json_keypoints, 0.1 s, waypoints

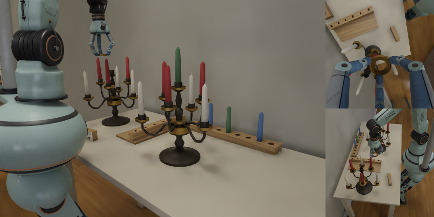R 346 224 1122, -1 -2 -100, -67 75 -1, 48, tips 0 -30 146, 29 17 146, -28 16 146. Base. Camera -286 -898 1172, 65 71 -26, 73 -68 -3
{"arm": {"points": [347.3, 226.5, 1241.7, 369.1, 198.1, 1122.2, 323.6, 249.0, 1121.3], "thumb": [0.0, -30.3, 146.3], "index": [29.0, 16.9, 146.2], "middle": [-28.1, 16.2, 145.8]}, "base": [0.0, 0.0, 0.000]}

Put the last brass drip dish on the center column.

{"arm": {"points": [389.9, 262.8, 1240.8, 408.1, 243.4, 1120.8, 371.8, 282.7, 1120.8], "thumb": [0.0, -24.6, 145.0], "index": [21.8, 12.9, 144.1], "middle": [-20.8, 11.5, 143.3]}, "base": [0.0, 0.4, 0.000]}
